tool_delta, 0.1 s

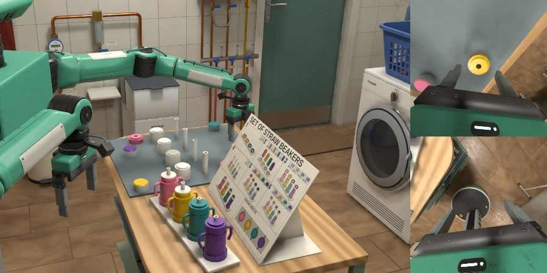R -278 604 989, 0 100 0, -30 0 -95, 110. L 145 803 1791, 1 100 0, 76 -1 65, 76. Base. Camera 873, 1 41 91, 100 -2 0

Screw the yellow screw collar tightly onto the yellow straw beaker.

R500500500 L500501519
